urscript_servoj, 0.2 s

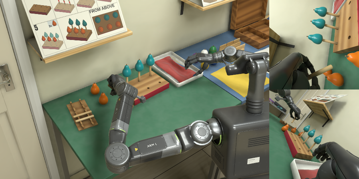R joints 111 30 -96 76 156 -34 -69, 644 33 95, 15 56 -82, 17 80 58, 62, tips 15 8 124, 21 85 125, 4 85 125, -13 86 121, -27 88 109. L joints -41 80 74 121 53 -51 3, 521 506 132, 47 49 -73, -88 35 -33, 1, tips 18 -34 106, 19 -57 108, 6 -43 67, -10 -40 61, -21 -40 55. Torso joints 111. Base. Camera -673 643 1083, 77 -16 -62, -21 -98 0
servoj([1.9349, 0.5152, -1.6754, 1.3210, 2.7268, -0.5874, -1.2054]) # right
rq_move(90) # right
set_thumb([0.015, 0.008, 0.124]) # right
set_index([0.021, 0.085, 0.125]) # right
set_middle([0.004, 0.085, 0.125]) # right
set_ring([-0.013, 0.086, 0.121]) # right
set_little([-0.027, 0.088, 0.109]) # right
servoj([-0.7185, 1.3980, 1.2957, 2.1106, 0.9229, -0.8952, 0.0484]) # left
rq_move(251) # left
set_thumb([0.018, -0.034, 0.106]) # left
set_index([0.019, -0.057, 0.108]) # left
set_middle([0.006, -0.043, 0.067]) # left
set_ring([-0.010, -0.040, 0.061]) # left
set_little([-0.021, -0.040, 0.055]) # left
set_torso([0.111])
set_base([0.000, 0.000, 0.0000])

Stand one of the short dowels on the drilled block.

rq_move(89) # right
set_thumb([0.015, 0.007, 0.124]) # right
servoj([-0.7208, 1.4470, 1.2751, 2.1444, 0.8332, -0.9137, 0.0726]) # left
rq_move(255) # left
set_thumb([0.018, -0.035, 0.106]) # left
set_index([0.019, -0.055, 0.107]) # left
set_ring([-0.010, -0.041, 0.061]) # left
set_base([0.000, 0.000, -0.0004])
